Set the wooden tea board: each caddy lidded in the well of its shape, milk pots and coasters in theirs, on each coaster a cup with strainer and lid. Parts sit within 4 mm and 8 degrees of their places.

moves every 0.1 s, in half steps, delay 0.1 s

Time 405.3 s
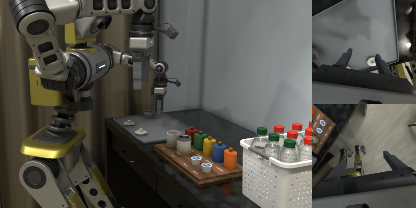C513 R491550499500600500485500401110e431503460 L505620695500600500486500401068e434552702

L473508603
L473506603
L472506602
L473508600e504506501
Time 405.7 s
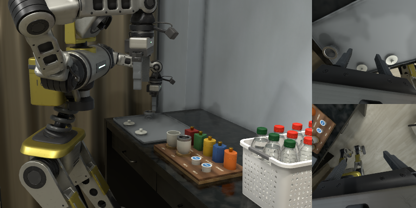C513 R491550499500600500485500401110e431502460 L499621717500600500486500401068e430552702

L476510600
L478512591
L480512578
L486516557
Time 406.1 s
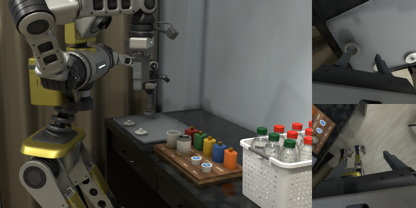C513 R491550499500600500485500401110e431502460 L493624738500600500486500401068e433553702

L492516537
L497510518
hold
hold
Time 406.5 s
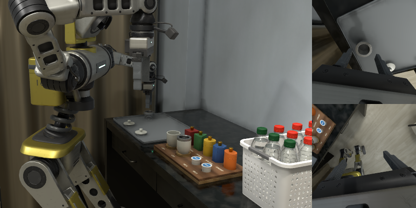C513 R491550499500600500485500401110e431502460 L492626745500600500486500401068e436553703

hold
hold
L500512500
L500524500
L502532501e510510500
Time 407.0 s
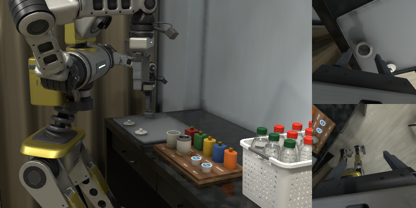C513 R491550499500600500485500401110e431502460 L492629745500600500486500401068e437553703

L502534501
L500528500
L499520502
L500512500
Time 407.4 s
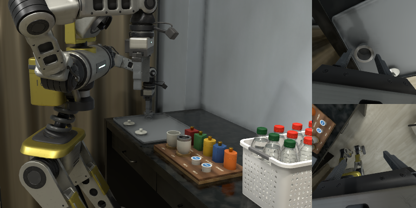C513 R491550499500600500485500401110e431502460 L492635745500600500486500401068e439554703

hold
L500502500
hold
L500500500
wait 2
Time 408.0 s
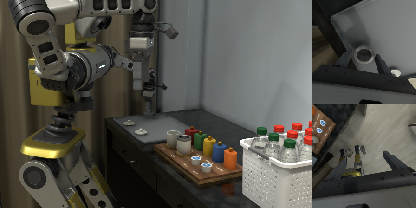C513 R491550499500600500485500401110e431502460 L492636745500600500486500401068e439554703

L500500500500500500485
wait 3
L500500500500500500495
hold
hold
L500486497
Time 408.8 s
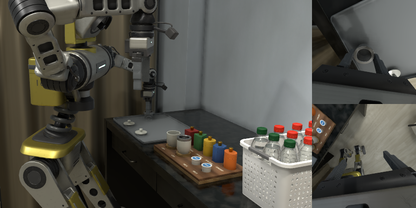C513 R491550499500600500485500401110e431502460 L492636745500600500486500401057e439554703

L502470491
L507466465
L513468437
L520472415e468500496
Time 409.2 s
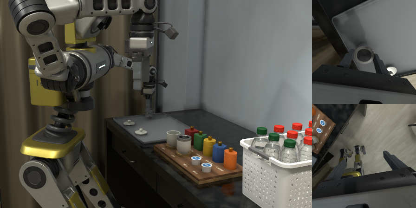C513 R491550499500600500485500401110e431502460 L493629737500600501486501401057e434553702

L523474402e475500496
L523478394e482500497
L522480393e491500498
L525480393
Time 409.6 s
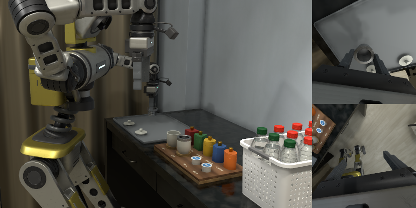C513 R491550499500600500485500401110e431502460 L498625718500600501486501401057e429553702

L525480393
L525480393
L525480393e529502505
L523480394
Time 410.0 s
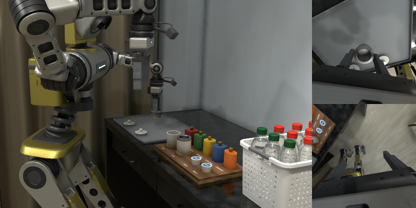C513 R491550499500600500485500401110e431502460 L503620695500600501486501401057e434552702

L525478393
L523480392
L525480393
L525480396
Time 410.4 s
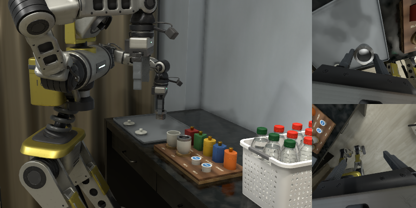C513 R491550499500600500485500401110e431502460 L509616672500600501486501401057e447550703

L523480394
L522478393
L525478393
L525482393e606480461
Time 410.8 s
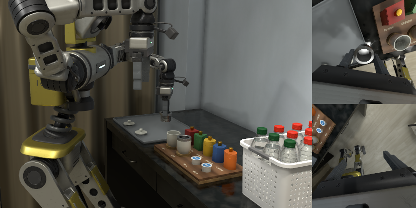C513 R491550499500600500485500401110e431502460 L514611649500600501486501401057e468547700

L525486396e604474454
L521494407e589484453
L517504422e573492455
L512514449
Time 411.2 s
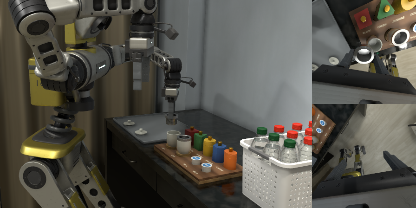C513 R491550499500600500485500401110e431502460 L519609625500600501486500401057e489544690

L508520470
L503514487
hold
hold
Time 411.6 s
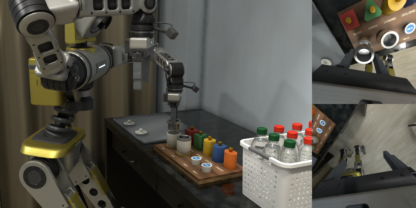C513 R491550499500600500485500401110e431502460 L520612621500600500486500401057e492544687

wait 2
L500508500
L500514500
L500516500
L500516500
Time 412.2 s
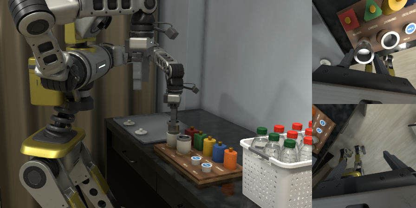C513 R491550499500600500485500401110e431502460 L520614621500600500486500401057e493545686

L500518500
L500518500
L500520500
L500522500
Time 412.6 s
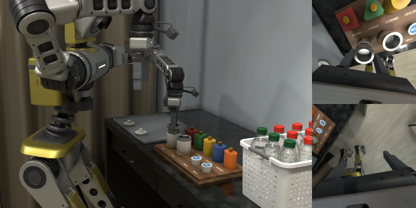C513 R491550499500600500485500401110e431502460 L520618621500600500486500401057e493547686

L500520500
L500516500
L500512500
L500510500
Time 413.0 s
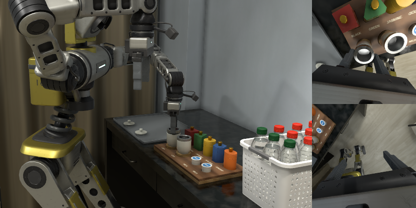C513 R491550499500600500485500401110e431502460 L520622621500600500486500401057e494548686

hold
hold
hold
L500500500500500500511
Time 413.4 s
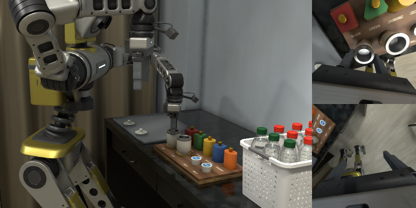C513 R491550499500600500485500401110e431502460 L520623621500600500486500401057e494548686

hold
hold
hold
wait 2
L499480502
